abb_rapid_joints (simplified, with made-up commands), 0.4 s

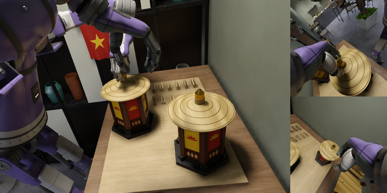R joints 138 66 -88 120 -94 81 -135, 463 -219 375, 0 0 -100, 98 18 0, 34, tips 15 22 124, 21 72 125, 4 71 125, -12 72 122. L joints 117 41 -88 114 115 -61 -34, 383 11 251, 0 -1 -100, 22 98 0, 47, tips 15 -16 125, 24 -78 126, 6 -78 125, -10 -40 63. Torso joints 460. Base. Camera 510 -646 564, -8 84 -54, 99 0 -15
T_ROB_R: MoveAbsJ [138.4,66.1,-87.7,119.6,-93.9,80.6,-135.0], v10, fine, tool0;
T_ROB_R: g_MoveTo 34.4;
T_ROB_R: Set_thumb [14.6,22.3,123.9];
T_ROB_R: Set_index [20.9,71.8,125.2];
T_ROB_R: Set_middle [4.1,71.5,124.9];
T_ROB_R: Set_ring [-12.4,72.3,121.7];
T_ROB_L: MoveAbsJ [116.9,41.3,-88.0,114.1,114.8,-61.1,-34.4], v10, fine, tool0;
T_ROB_L: g_MoveTo 47.2;
T_ROB_L: Set_thumb [14.7,-16.0,124.7];
T_ROB_L: Set_index [24.0,-78.3,125.9];
T_ROB_L: Set_middle [6.4,-78.2,125.2];
T_ROB_L: Set_ring [-9.9,-40.3,62.7];
Set_torso [460.4];
Set_base [0.0,0.0,0.0];

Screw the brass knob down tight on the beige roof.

T_ROB_R: g_MoveTo 34.6;
T_ROB_R: Set_thumb [14.6,22.0,123.9];
T_ROB_R: Set_middle [4.1,71.8,124.7];
T_ROB_R: Set_ring [-12.4,72.0,121.7];
T_ROB_L: MoveAbsJ [117.1,41.3,-87.8,114.1,115.0,-61.3,-34.3], v10, fine, tool0;
T_ROB_L: g_MoveTo 48.9;
T_ROB_L: Set_thumb [14.8,-14.6,124.6];
T_ROB_L: Set_index [23.9,-79.2,125.9];
T_ROB_L: Set_middle [6.5,-79.3,125.1];
T_ROB_L: Set_ring [-10.0,-40.3,66.2];
Set_base [-0.1,-0.1,0.0];
